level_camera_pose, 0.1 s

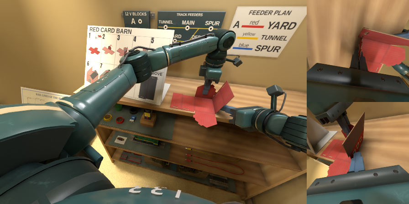R 276 304 331, -25 44 86, 97 10 23, 0. L 234 294 434, 2 100 1, -26 1 -97, 1. Base. Camera 333, 0 64 77, 100 0 0
R569576333475544586597510523000 L559574358502600501474501403001 B500500500

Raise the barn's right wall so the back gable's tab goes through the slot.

R567577333475544586597510523000
